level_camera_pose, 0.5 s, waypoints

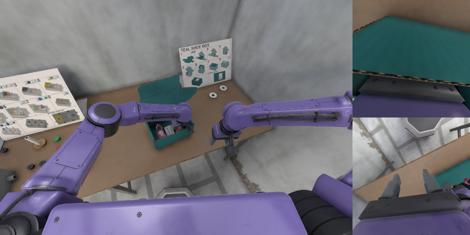R 196 553 239, 0 100 0, -100 0 -5, 60. L 13 702 409, -10 97 22, -91 0 -42, 54. Base. Head -3 56. Camera 1536, 0 83 56, 100 0 0
R549638310500600500400500495060 L503675352490597522409500458054 B500500500 E500500

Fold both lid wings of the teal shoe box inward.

L503661352
